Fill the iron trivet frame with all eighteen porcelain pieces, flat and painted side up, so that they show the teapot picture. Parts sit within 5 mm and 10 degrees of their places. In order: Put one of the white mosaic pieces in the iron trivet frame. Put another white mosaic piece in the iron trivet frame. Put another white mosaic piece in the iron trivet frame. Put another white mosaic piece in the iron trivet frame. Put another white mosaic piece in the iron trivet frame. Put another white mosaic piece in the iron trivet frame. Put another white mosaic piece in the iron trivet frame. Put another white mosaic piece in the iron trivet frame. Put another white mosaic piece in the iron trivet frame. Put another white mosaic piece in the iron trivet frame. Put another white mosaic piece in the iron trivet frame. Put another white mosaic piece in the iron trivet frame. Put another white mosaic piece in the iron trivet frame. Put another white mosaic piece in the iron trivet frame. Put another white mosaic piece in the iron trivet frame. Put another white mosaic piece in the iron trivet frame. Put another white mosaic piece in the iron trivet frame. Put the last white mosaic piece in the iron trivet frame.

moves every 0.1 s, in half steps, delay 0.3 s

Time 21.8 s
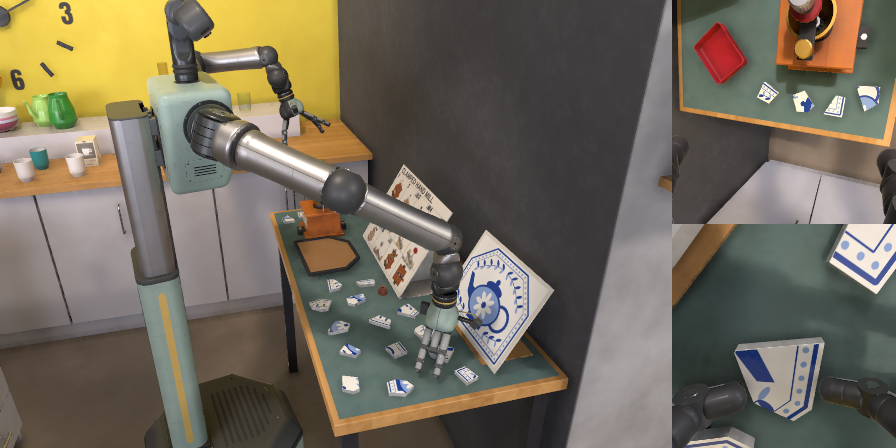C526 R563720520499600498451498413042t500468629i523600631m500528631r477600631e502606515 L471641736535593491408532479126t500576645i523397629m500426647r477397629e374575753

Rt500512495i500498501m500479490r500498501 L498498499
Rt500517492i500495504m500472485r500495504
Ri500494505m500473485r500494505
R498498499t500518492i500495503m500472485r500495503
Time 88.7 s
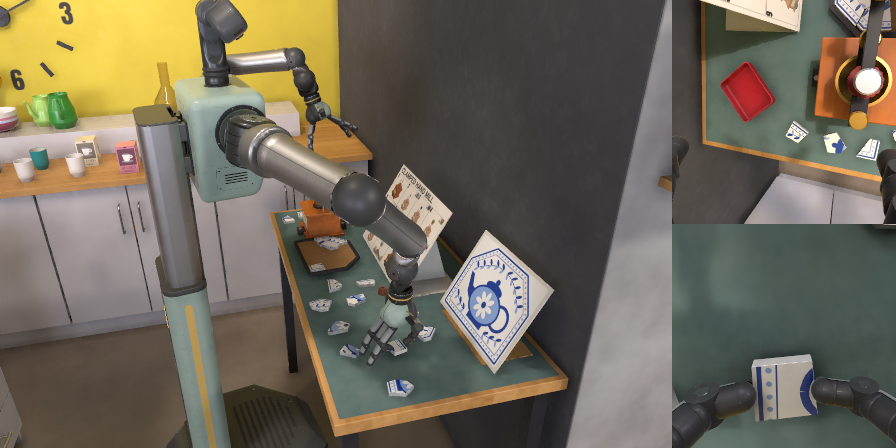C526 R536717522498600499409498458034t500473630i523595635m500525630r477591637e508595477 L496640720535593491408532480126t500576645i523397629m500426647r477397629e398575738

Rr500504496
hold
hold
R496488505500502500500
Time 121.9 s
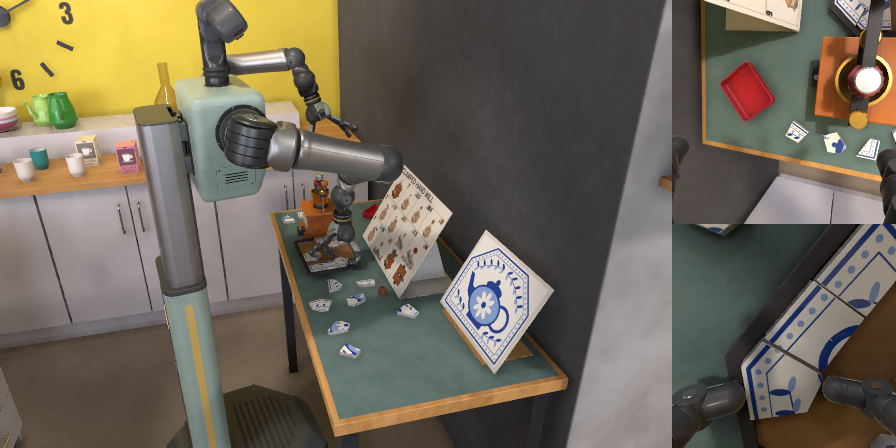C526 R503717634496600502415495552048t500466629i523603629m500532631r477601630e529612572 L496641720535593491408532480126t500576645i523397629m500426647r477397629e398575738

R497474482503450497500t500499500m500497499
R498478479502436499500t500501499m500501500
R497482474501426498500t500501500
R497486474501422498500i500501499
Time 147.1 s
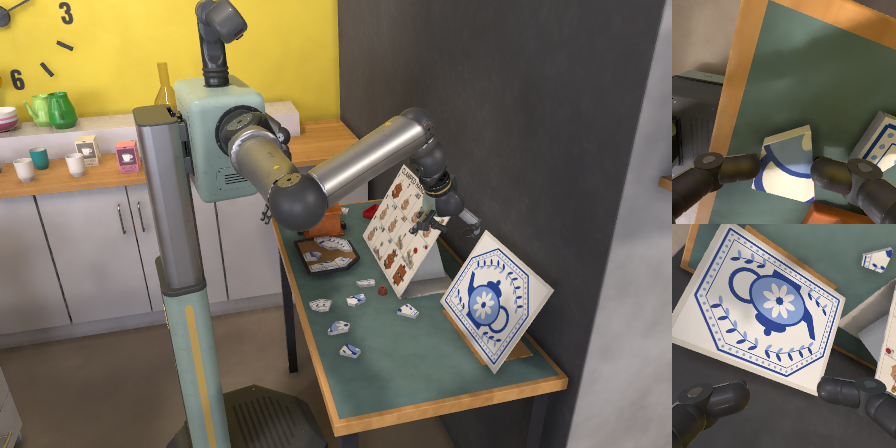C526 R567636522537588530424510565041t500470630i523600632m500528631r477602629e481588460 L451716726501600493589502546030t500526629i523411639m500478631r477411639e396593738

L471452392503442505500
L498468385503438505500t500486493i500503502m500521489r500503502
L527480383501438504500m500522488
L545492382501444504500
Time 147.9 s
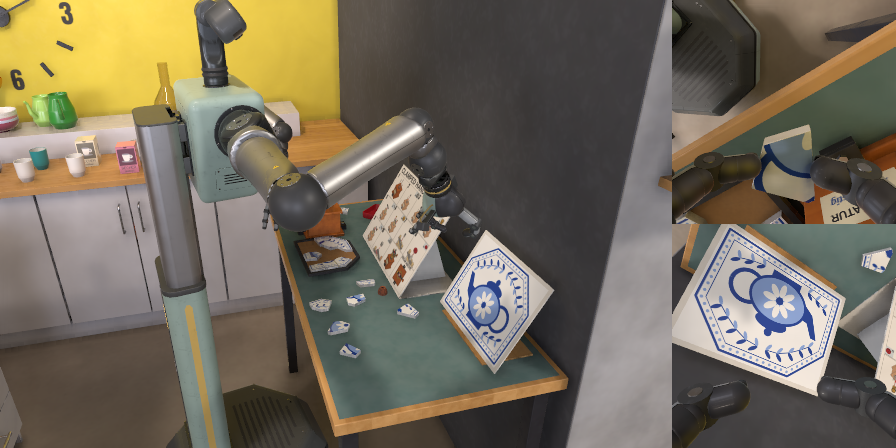C526 R567636522537588530424510565041t500470630i523600632m500528631r477602629e482588460 L452702686500600496537503593030t500526630i523416642m500478631r477416642e405595738

L560506386500528500500
L581510401500550500500t500482490i500502501m500526484r500502501
L593512423501566498500e611502418
L588514440499566498500
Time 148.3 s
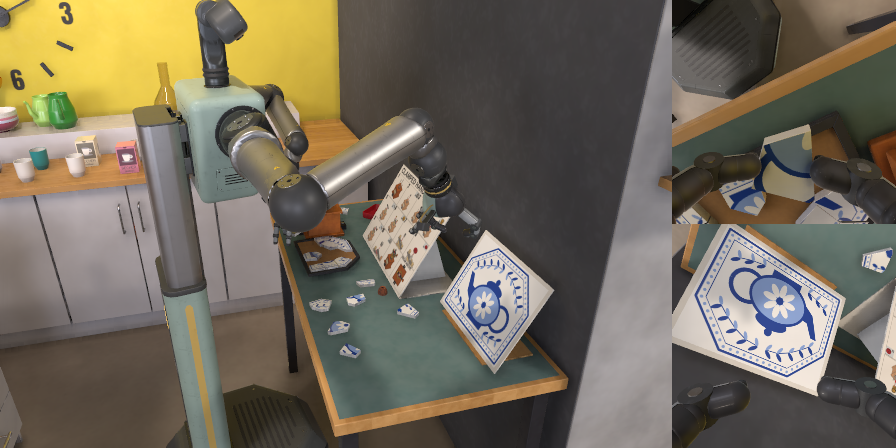C526 R567636521537588530424510565041t500470630i523600632m500528631r477602629e481588460 L463703659499600497534503594030t500526630i523419644m500478631r477419644e443603730

L576516453499558498500i500502501r500502501
L553518469499542498500
L529518486500524500500
L510512495500510500500
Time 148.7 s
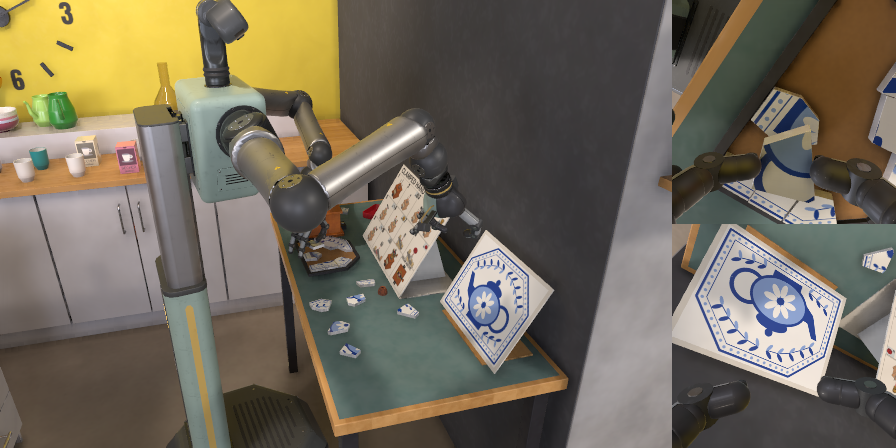C526 R567636521537588530424510565041t500470630i523600632m500528631r477602629e481588460 L482706643498600498572503569030t500526630i523421644m500478631r477421644e468605712

hold
hold
hold
hold
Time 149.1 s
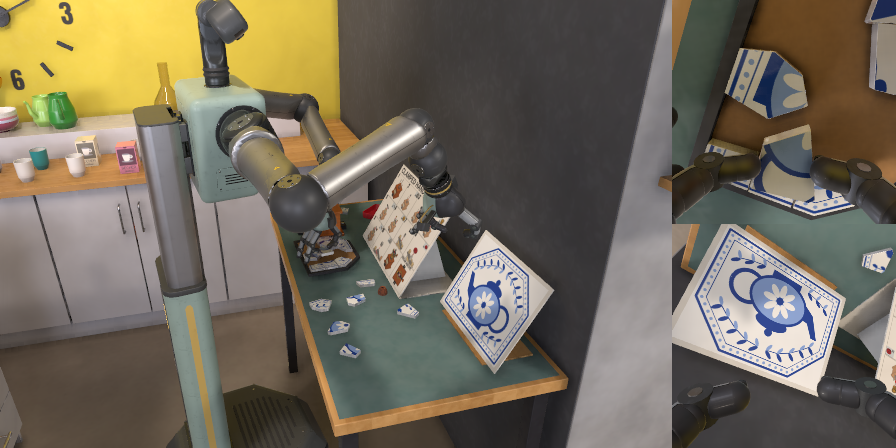C526 R567636521537588530424510565041t500470630i523600632m500528631r477602629e481588460 L488709640497600498582503557030t500526630i523422645m500478631r477422645e474607705

L498498501
L495498503
hold
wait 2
Li500489494r500488494
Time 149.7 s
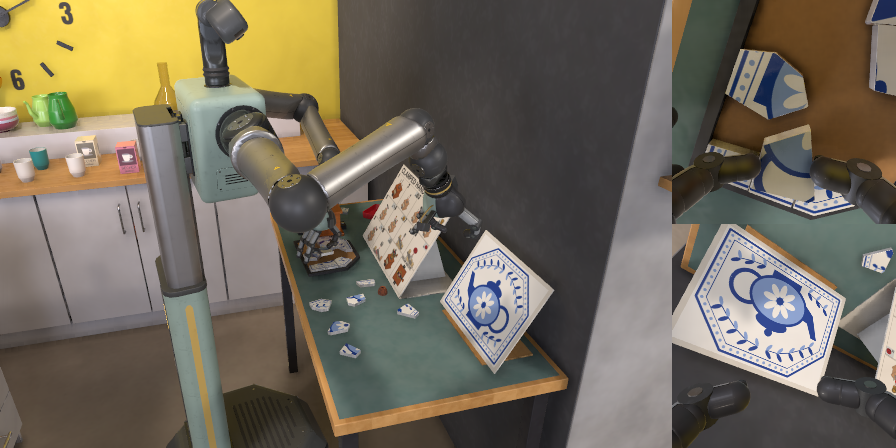C526 R567636521537588530424510565041t500470630i523600632m500528631r477602629e481588460 L488709640498600498582503557030t500526630i523422645m500478631r477422645e474607705

Li500485491r500485491
Li500485491r500485491
Li500486490r500486490
Li500489492r500488491
Li500491493r500491493
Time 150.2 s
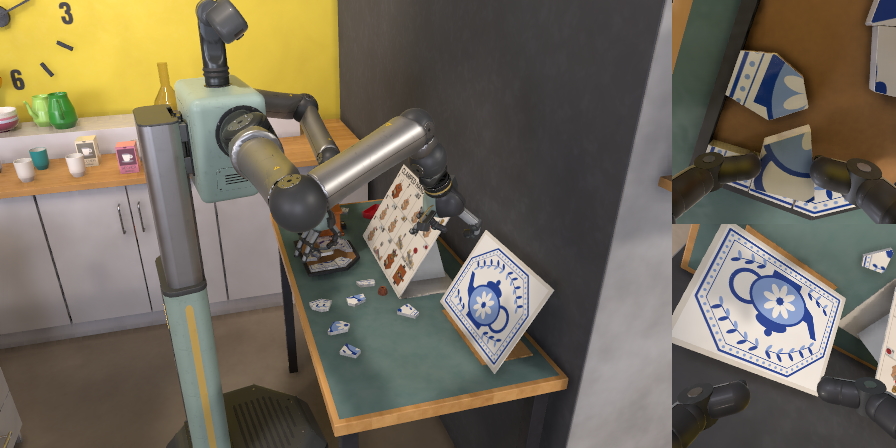C526 R567636521537588530424510565041t500470630i523600632m500528631r477602629e481588460 L488709640498600498582503557030t500526630i523411639m500478631r477411639e474607705

hold
hold
hold
L499504502502498499500
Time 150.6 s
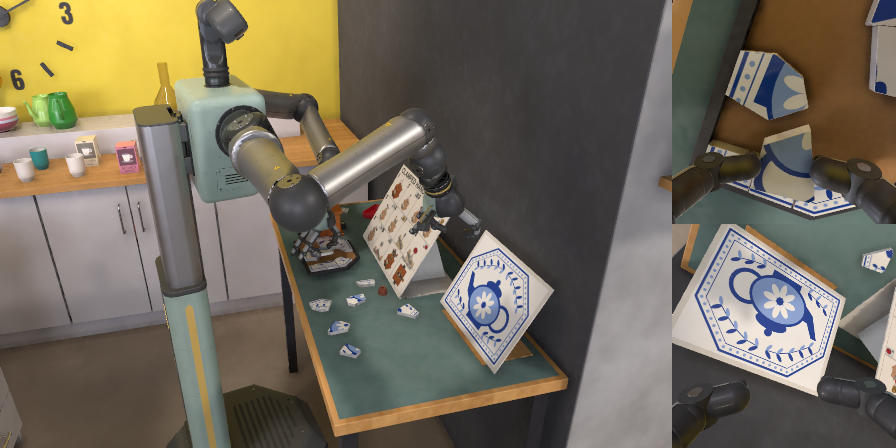C526 R567636521537588530424510565041t500470630i523600632m500528631r477602629e481588460 L488709640498600498582503557030t500526630i523398629m500478631r477397628e474607705

L499510504505498497500
L499522504505498497500
L499530502
L498528501
L498518501
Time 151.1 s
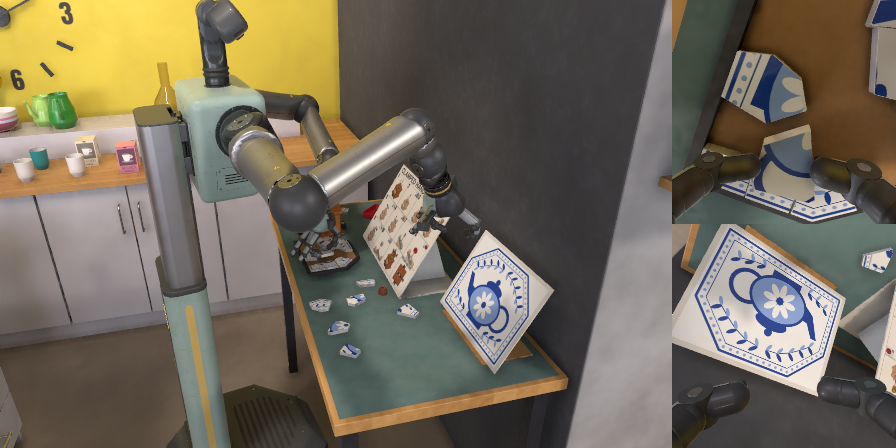C526 R567636521537588530424510565041t500470630i523600632m500528631r477602629e481588460 L488711640499600500582501558030t500526630i523397629m500478631r477396628e474607704

L498510501500500500500
L496508499
hold
hold
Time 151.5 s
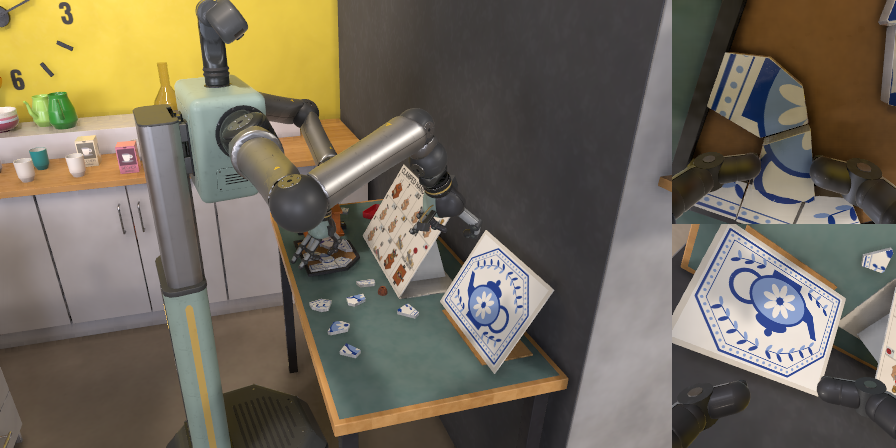C526 R567636521537588530424510565041t500470630i523600632m500528631r477602629e481588460 L488716640499600501581500558030t500526630i523397629m500478631r477396628e474611703

L498498499
hold
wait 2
Lt500490495m500514493
Lt500501500m500501500
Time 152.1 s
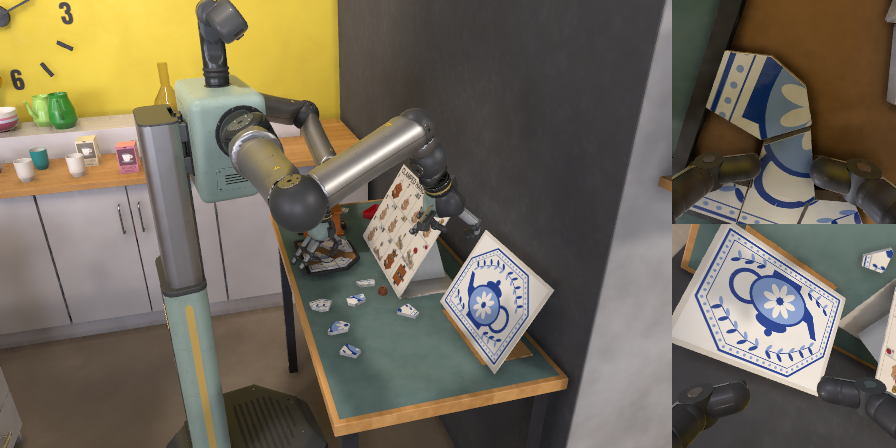C526 R567636521537588530424510565041t500470630i523600632m500528631r477602629e481588460 L488717640499600501581500558030t500526630i523397629m500478631r477396628e474612702

Lm500499500
Lt500501500
Lt500502500m500498500
L498500501m500497500
Lm500496500
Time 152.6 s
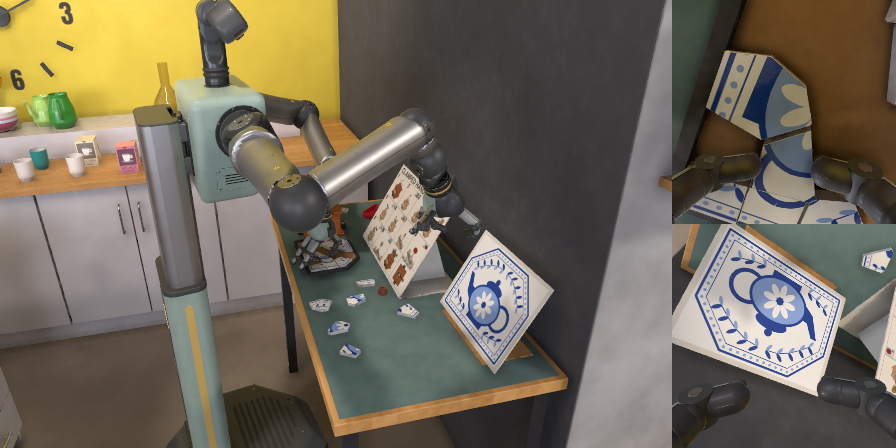C526 R567636521537588530424510565041t500470630i523600632m500528631r477602629e481588460 L488717640499600501581500558030t500526630i523397629m500478631r477396628e474612702

Lm500497500r500501501
Lt500500499
hold
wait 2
L498484501t500501500m500499500
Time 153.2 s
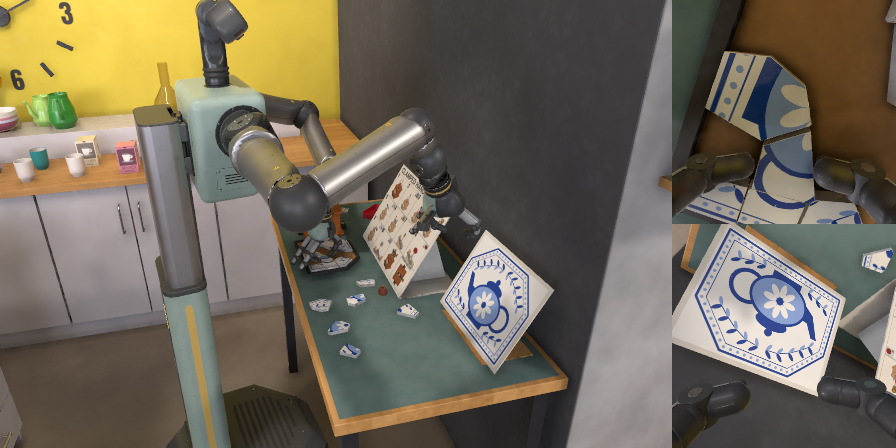C526 R567636521537588530424510565041t500470630i523600632m500528631r477602629e481588460 L488717640499600501581500558036t500527629i523397629m500474631r477397629e474612702

L498466501
L502438507
L507412512502502499500t500501500e517424505
L512392522504506499500e521384506
Re504500501 L521380535504508501500e507364512
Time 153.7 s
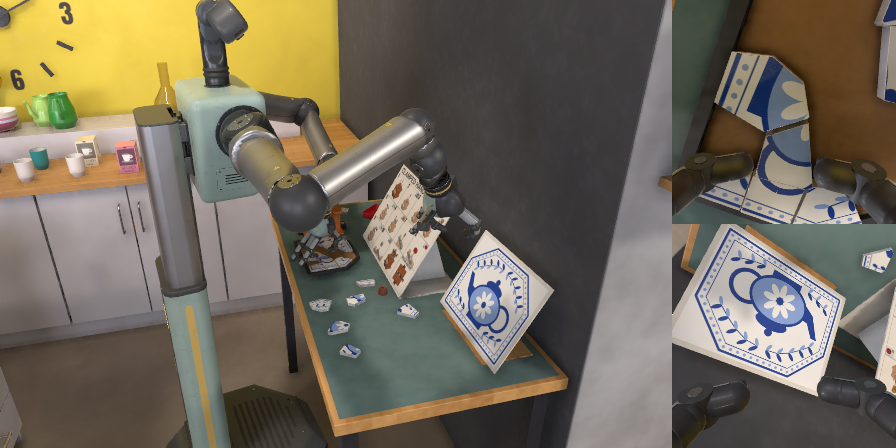C526 R567636521537588530424510565041t500470630i523600632m500528631r477602629e481588460 L488712640499600501581500558037t500528629i523397629m500473631r477397629e474610703

L529382550501510502500e482378526
L537384561502512501500e466384532
L540394572502514501500e456396529
L545400582502516501500e447414533
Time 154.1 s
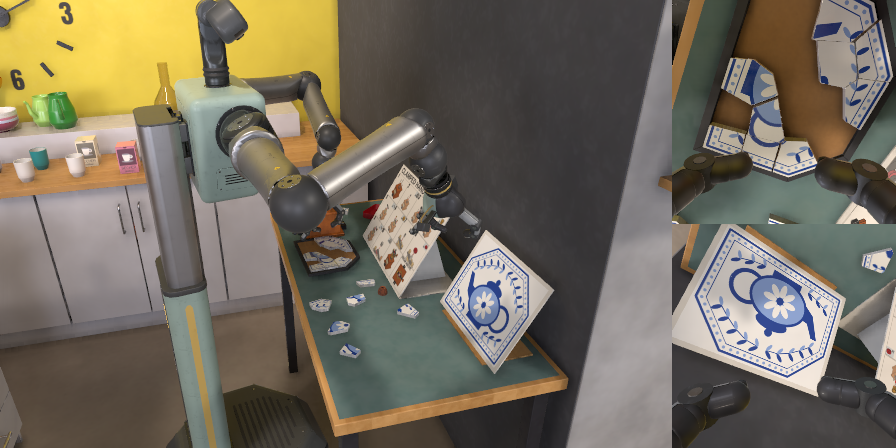C526 R567636521537588530424510565041t500470630i523600632m500528631r477602629e481588460 L492688646499600503584499554038t500528629i523397629m500473631r477397629e477588706

L540408593499518498500e428436546
L524420603496520493500
L501440613495522488500
L481456624495524482500
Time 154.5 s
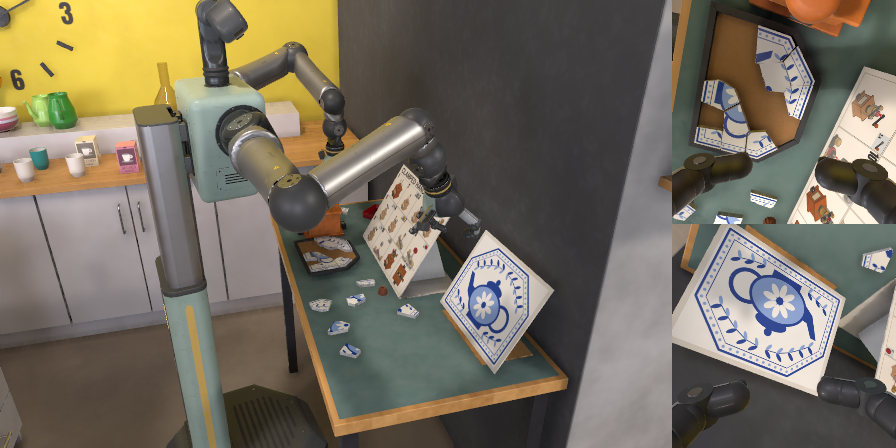C526 R567636521537588530424510565041t500470630i523600632m500528631r477602629e481588460 L502666662500600504590498544038t500528629i523397629m500473631r477397629e467566713

L460478626496524478500
L443494625499524475500e326544562
L434508620505522474500e325564543
L430518613511522478500
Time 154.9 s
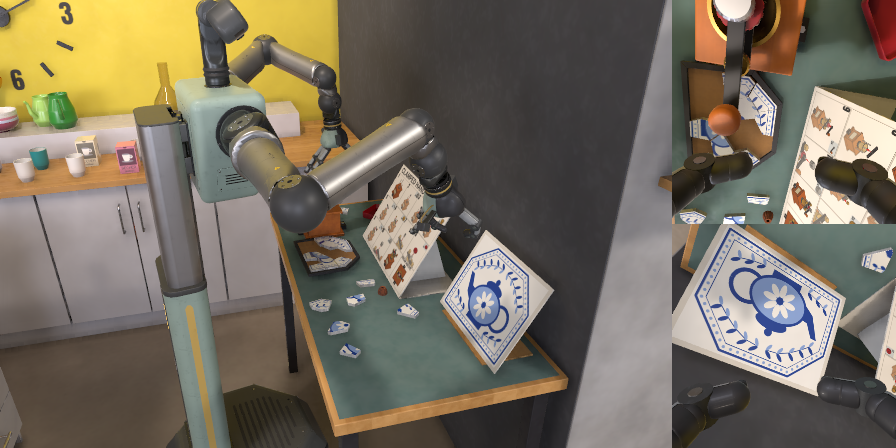C526 R567636521537588530424510565041t500470630i523600632m500528631r477602629e481588460 L501654687511599499595490529038t500528629i523397629m500473631r477397629e442561728

L428534604515522490500
L431552595520522502500
L436574584521524514500
L442590573521524523500
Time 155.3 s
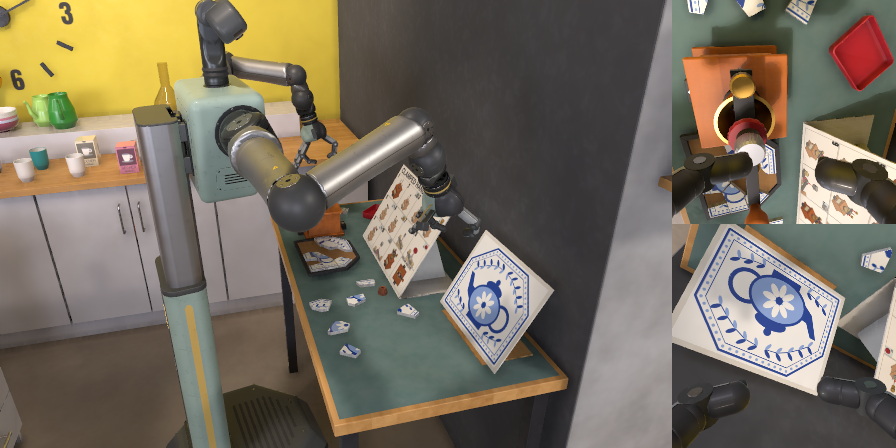C526 R567636522537588530424510565041t500470630i523600632m500528631r477602629e481588460 L489655710526596499596474514038t500528629i523397629m500473631r477397629e404574738

L449604562516522530500
L456612550511522532500
L464620539507518525500
Re501500502 L473622530504514514500e549530504
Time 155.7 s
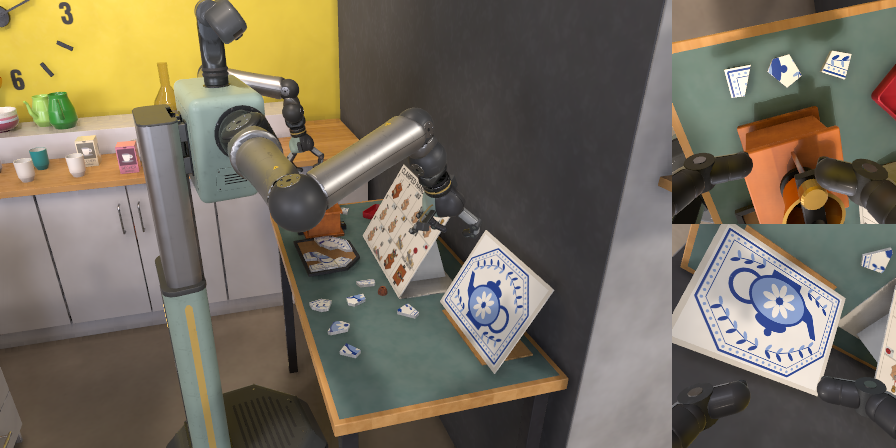C526 R567636522537588530424510565041t500470630i523600632m500528631r477602629e482588460 L474674730517598509598484491038t500528629i523397629m500473631r477397629e392583737

L480614517504508507500e537540502
L487596509504504501500e527542500
L493570502e521534498
L498542499
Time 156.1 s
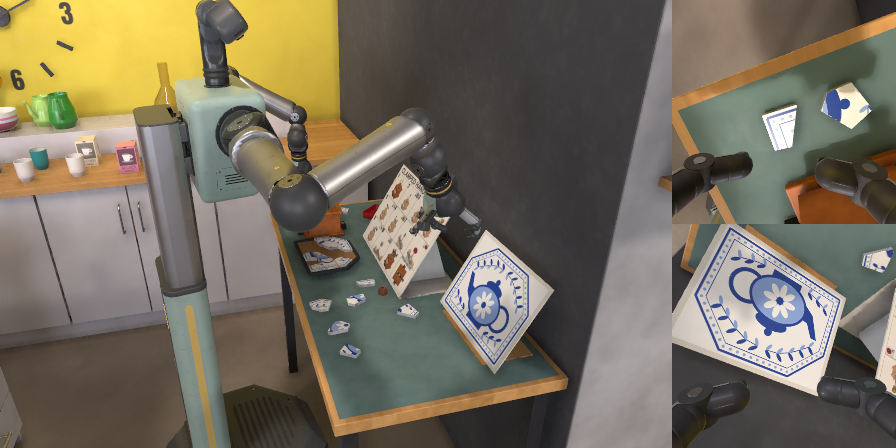C526 R567636522537588530424510565041t500470630i523600632m500528631r477602629e482588460 L466700739501599513598502478038t500528629i523397629m500473631r477397629e404586739

L499518498
hold
L498498499
hold
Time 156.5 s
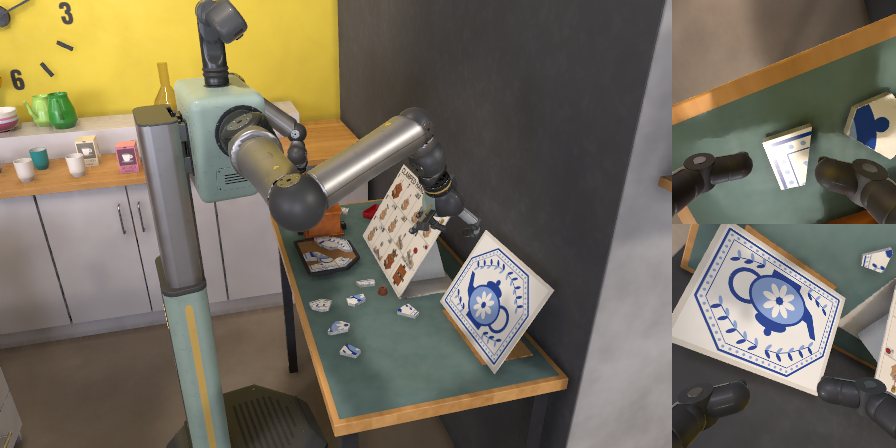C526 R567636522537588530424510565041t500470630i523600632m500528631r477602629e481588460 L465713740501599514597502477038t500528629i523397629m500473631r477397629e409593739

L498500499
L498512499500502500500
L498524501
L498526501500502500500
L496524499
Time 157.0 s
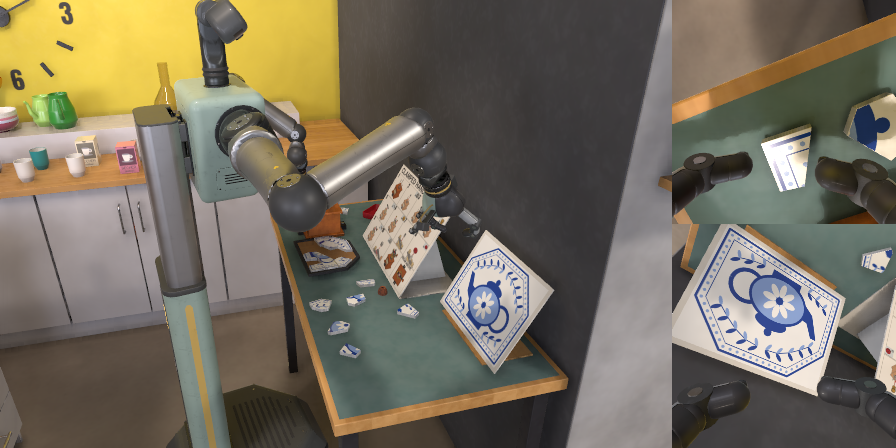C526 R567636522537588530424510565041t500470630i523600632m500528631r477602629e481588460 L465714740501599514597502477038t500528629i523397629m500473631r477397629e409594739

hold
L498502499
hold
hold
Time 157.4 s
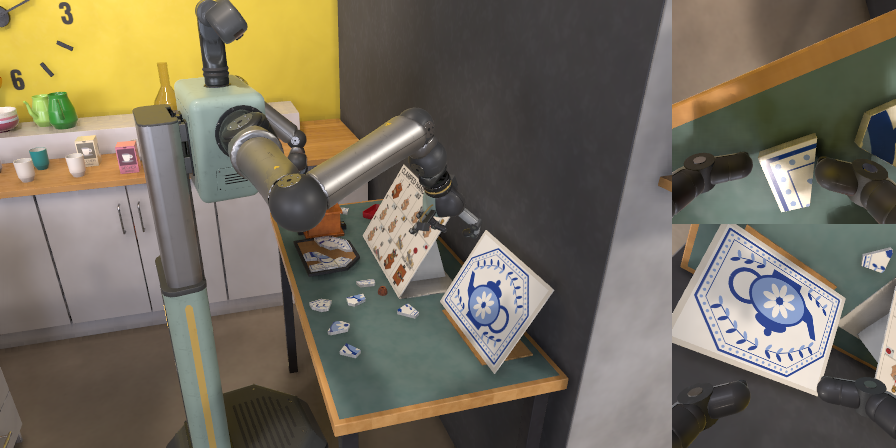C526 R567636522537588530424510565041t500470630i523600632m500528631r477602629e481588460 L465720740501599514597502475038t500528629i523397629m500473631r477397629e411596738

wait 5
L499502498t500496500m500504499
L499504498t500493500m500508499
Lt500490500m500511499
Lt500499500i500501501m500503499r500501500
Lt500499498i500504503m500505497r500502502
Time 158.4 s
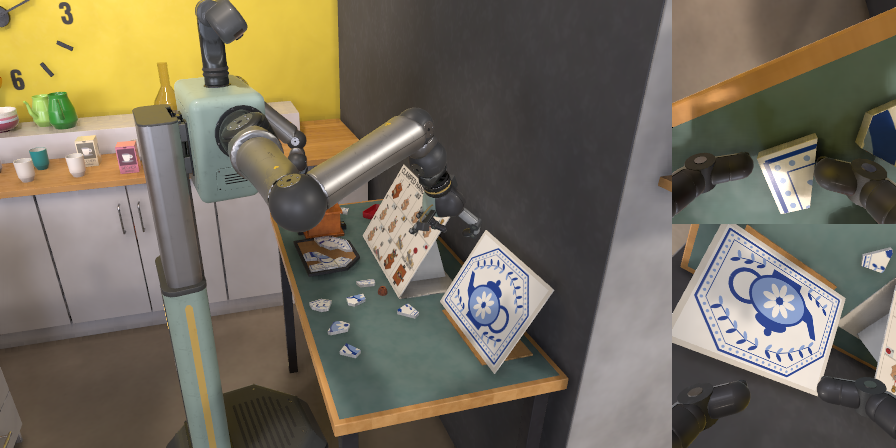C526 R567636522537588530424510565041t500470630i523600632m500528631r477602629e481588460 L465720739501599514597502476035t500527629i523397629m500474631r477397629e412596738

L498502501i500505504r500503502
Lt500497498i500505504m500506497r500504504
Lm500505498
L498496499
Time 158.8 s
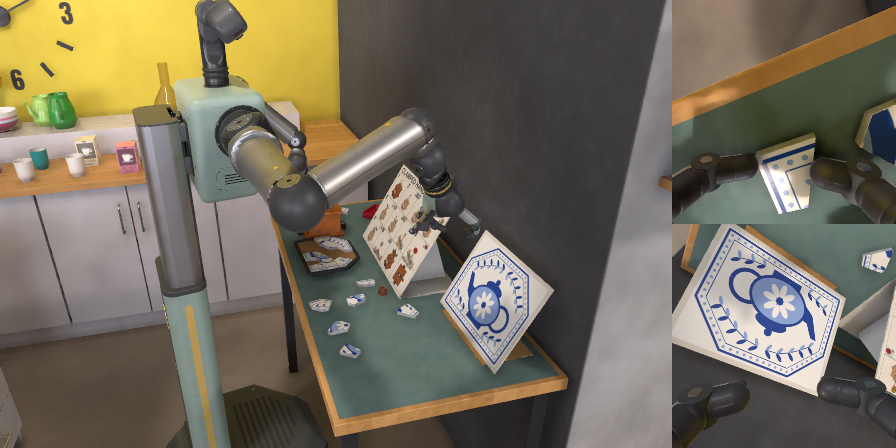C526 R567636521537588530424510565041t500470630i523600632m500528631r477602629e481588460 L465720739501599514597502476031t500526629i523399631m500477630r477398630e412596738

L498494499
L498488499i500501501r500499499
L498484499t500496499i500502502m500506498r500499499
L498488499
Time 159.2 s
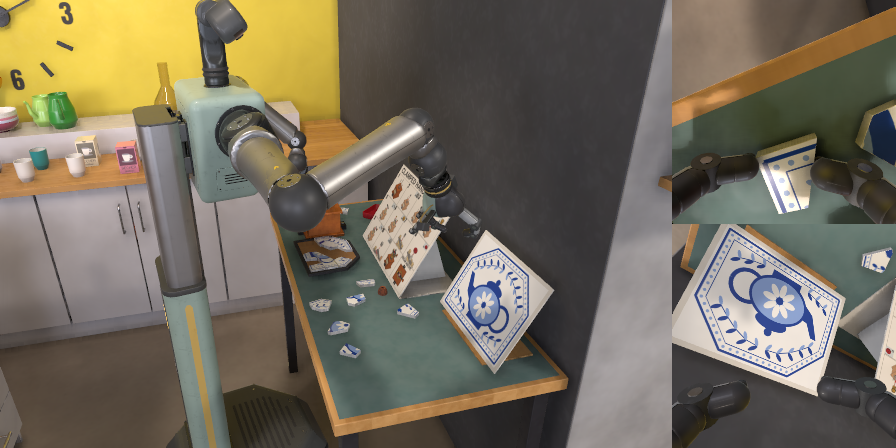C526 R567636522537588530424510565041t500470630i523600632m500528631r477602629e481588460 L465720739501599514597502476031t500526628i523403633m500477630r477402633e412596738

L500494500t500495498i500503502m500508497r500502502
Lt500494498i500503502m500508497r500503503
Lt500495498i500503502m500506498
Lt500502502i500491493m500498503r500495495
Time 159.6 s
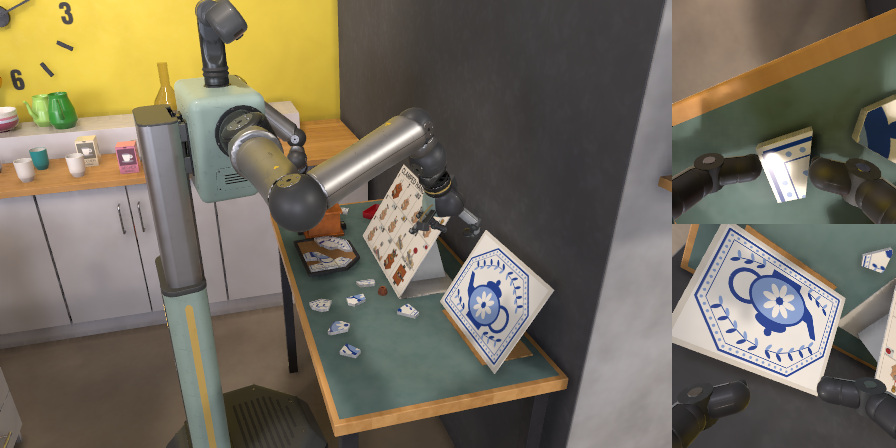C526 R567636522537588530424510565041t500470630i523600632m500528631r477602629e481588460 L465718739501599514597502476025t500524628i523404635m500480629r477402633e411595738

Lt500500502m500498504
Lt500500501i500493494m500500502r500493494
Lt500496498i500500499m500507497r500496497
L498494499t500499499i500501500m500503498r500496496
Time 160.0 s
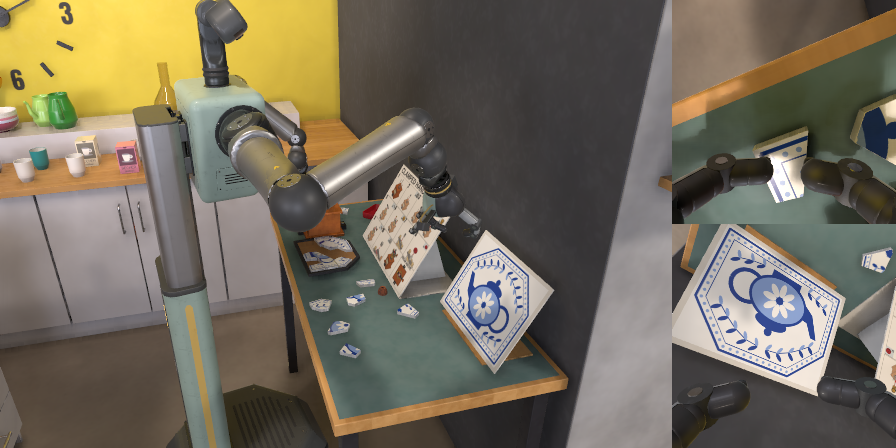C526 R567636522537588530424510565041t500470630i523600632m500528631r477602629e481588460 L465718740501599514597502476018t500520628i523402633m500485629r477404635e411595738

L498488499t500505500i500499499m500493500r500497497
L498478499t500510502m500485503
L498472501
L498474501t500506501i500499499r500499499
